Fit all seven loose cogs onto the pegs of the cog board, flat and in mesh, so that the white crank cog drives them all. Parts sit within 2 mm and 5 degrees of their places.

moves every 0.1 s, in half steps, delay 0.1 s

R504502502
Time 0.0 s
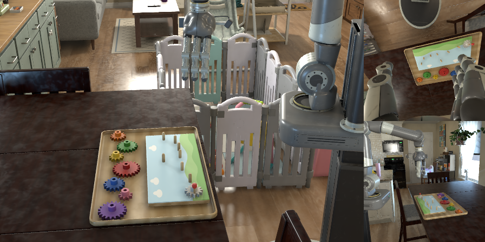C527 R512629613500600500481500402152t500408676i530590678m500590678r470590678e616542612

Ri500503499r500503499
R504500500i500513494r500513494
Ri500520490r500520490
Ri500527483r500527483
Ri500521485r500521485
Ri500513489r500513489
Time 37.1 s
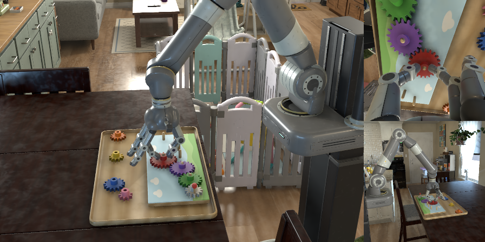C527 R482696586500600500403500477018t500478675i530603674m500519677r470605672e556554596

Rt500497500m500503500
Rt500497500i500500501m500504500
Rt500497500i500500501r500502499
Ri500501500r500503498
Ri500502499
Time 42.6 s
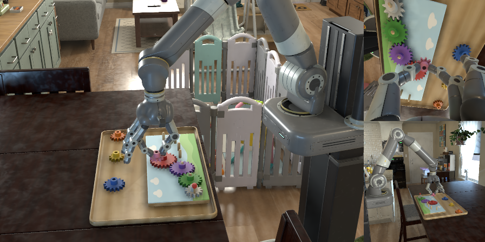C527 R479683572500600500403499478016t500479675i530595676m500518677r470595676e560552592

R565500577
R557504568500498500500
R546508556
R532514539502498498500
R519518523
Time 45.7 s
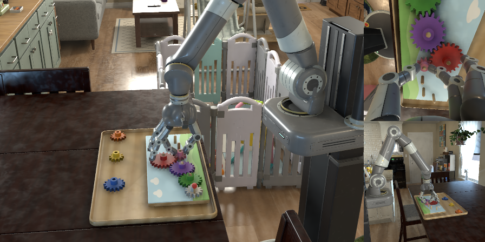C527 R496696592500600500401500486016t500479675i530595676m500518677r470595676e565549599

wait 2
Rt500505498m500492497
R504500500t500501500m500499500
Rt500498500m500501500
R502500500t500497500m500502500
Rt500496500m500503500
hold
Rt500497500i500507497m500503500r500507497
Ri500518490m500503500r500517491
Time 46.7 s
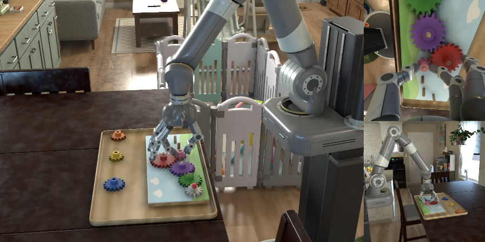C527 R496696592500600500401500486024t500475675i530595676m500522678r470595676e565549599

R504498500t500498500i500520488r500517490
R504486500i500517488r500514491
R500470500i500513490r500511492
R490458494i500509493r500510492
R477454481500502500500
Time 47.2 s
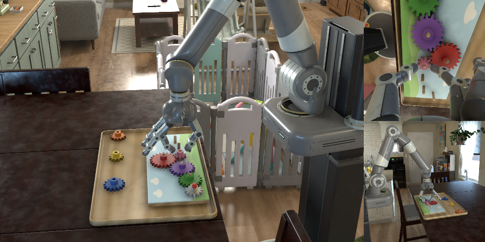C527 R495692592500600500401500486029t500472676i530619662m500525678r470617664e567548600

R455466464r500505495
R436484451500504500500i500501499r500503497
R426498445500506498500r500503497
R426502445500504500500r500505496
R428502445500504502500
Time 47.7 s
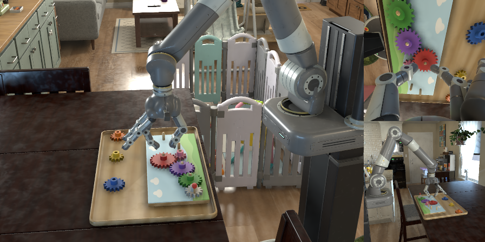C527 R481685582501600500401501489029t500472676i530624657m500525678r470621660e562551596

R428500447500504502500r500502498
R426500447498506502500
R426502445498506502500
R428504445500504502500
R432508449500504502500
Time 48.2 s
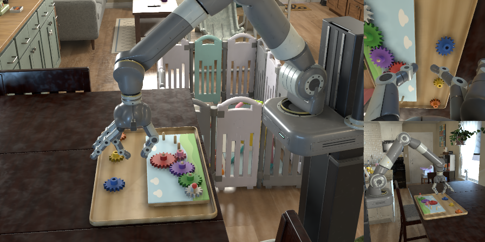C527 R459685567501600500400501494029t500472676i530624657m500525678r470625657e546561587

R446520460
R461530470498502502500
R481530485
R494526496500502502500
R502514500
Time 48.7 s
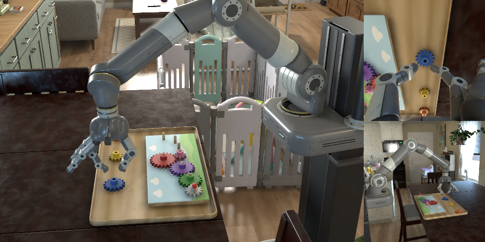C527 R445690557501600500400501496029t500472676i530624657m500525678r470625657e535573581

hold
R504500502
hold
hold
hold
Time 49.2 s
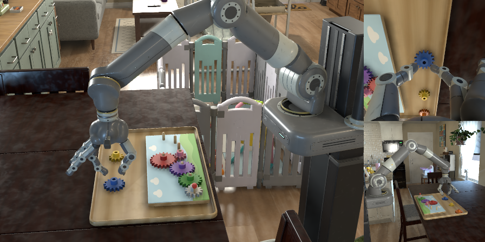C527 R444692557500600500400500497029t500472676i530624657m500525678r470625657e534574581

R504518500
R504534500500500502500e461552480
R502536500e461552480
R504528500t500503500m500497500e463550484
R504516500t500507500m500494500
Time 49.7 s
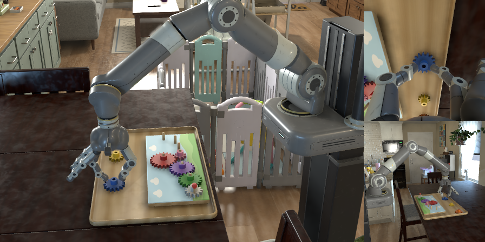C527 R444698557500600500400500497029t500472676i530624657m500525678r470625657e533576579

R504508500t500503499i500499501m500496499r500499501
Rt500502500i500501500m500498500r500500499
R504502500t500499501m500497501
Rt500499501r500501499
Rm500496500
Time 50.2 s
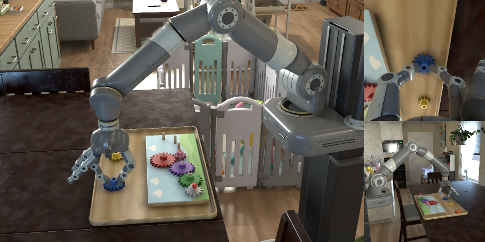C527 R444700557500600500400500497021t500476676i530625657m500520678r470624657e532577579

Rt500503499i500499500m500495498r500500501
Rt500508497i500496503m500489495r500495505
R504500500t500512496i500493506m500484493r500493506
R504486500i500493505r500492507
R504468500i500494504m500485494r500492506
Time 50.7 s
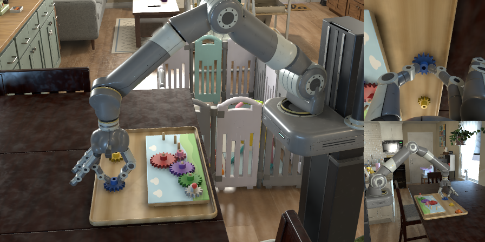C527 R444700557500600500400500497017t500478675i530616665m500518677r470620661e532577579

R506448502i500495503r500492506
R512434509i500499501m500484494r500492506
R533440531r500492505
R556456552
R571476569
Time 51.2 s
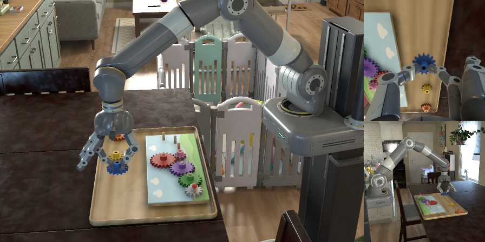C527 R449685561499600500400499497017t500478675i530607671m500518677r470607670e539569582

R575492573r500495503
R577502575r500494503
R579502575
R579500575500498498500r500496502
R579500575r500496502
